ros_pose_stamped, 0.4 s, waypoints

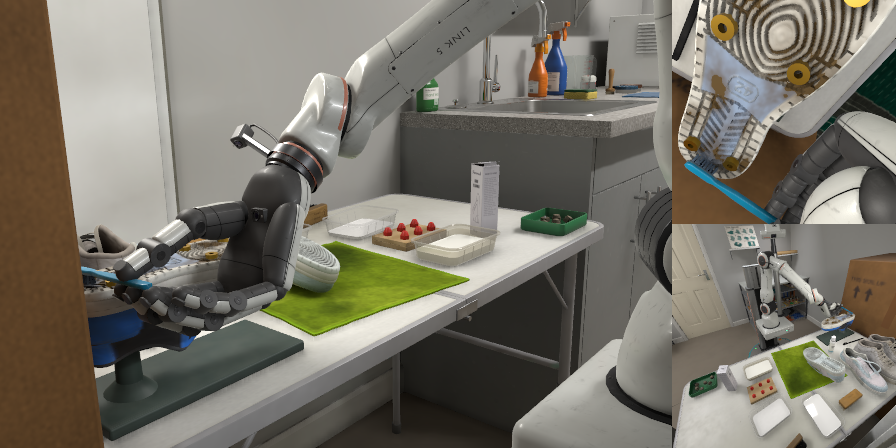R 431 463 872, 7 100 0, -8 0 -100, 0, tips 20 55 176, 29 74 178, 7 75 177, -18 74 173, -39 74 155. Base. Camera -112 767 1072, 66 -71 -24, -74 -67 -3
pose: {position: {x: 0.4312, y: 0.4627, z: 0.8718}, orientation: {x: -0.706, y: 0.055, z: 0.003, w: 0.706}}
gripper: {position: 0.0000}
thumb: {thumb_x: 0.0198, thumb_y: 0.0547, thumb_z: 0.1760}
index: {index_x: 0.0292, index_y: 0.0745, index_z: 0.1776}
middle: {middle_x: 0.0066, middle_y: 0.0750, middle_z: 0.1775}
ring: {ring_x: -0.0183, ring_y: 0.0742, ring_z: 0.1734}
little: {little_x: -0.0391, little_y: 0.0741, little_z: 0.1553}
base: {forward: 0.0000, left: 0.0000, turn_left: 0.000}

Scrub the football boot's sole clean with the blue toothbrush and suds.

pose: {position: {x: 0.4109, y: 0.4639, z: 0.8622}, orientation: {x: -0.707, y: 0.019, z: -0.031, w: 0.707}}
thumb: {thumb_x: 0.0137, thumb_y: 0.0950, thumb_z: 0.1568}
index: {index_x: 0.0273, index_y: 0.0458, index_z: 0.1634}
middle: {middle_x: 0.0066, middle_y: 0.0680, middle_z: 0.1745}
ring: {ring_x: -0.0163, ring_y: 0.0642, ring_z: 0.1694}
little: {little_x: -0.0390, little_y: 0.0750, little_z: 0.1553}
base: {forward: 0.0001, left: -0.0002, turn_left: 0.000}
